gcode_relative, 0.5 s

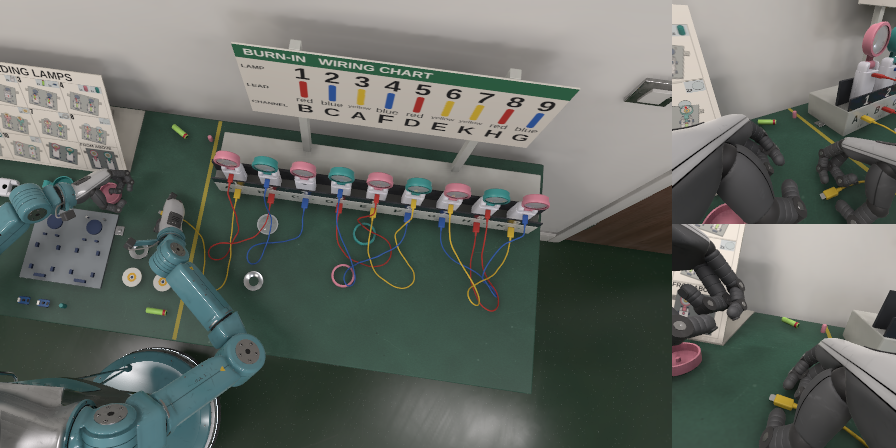R 580 -148 4, 20 51 -84, 96 -29 6, 16, tips 16 23 107, 17 66 108, 6 43 73. L 597 -86 79, -16 -61 -78, -97 25 0, 12, tips 17 -28 106, 17 -66 108, 6 -44 74. Base. Camera 244 -617 1357, 24 1 -97, 7 -100 1

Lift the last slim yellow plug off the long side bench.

T1 G91 G1 X-6.4 Y-16.1 Z26.9 A0.0 B0.0 C0.0 S12.2
T1 M100 (thumb) 1.3 4.7 0.2
T2 G91 G1 X0.0 Y0.0 Z0.0 A0.0 B0.0 C0.0 S11.4
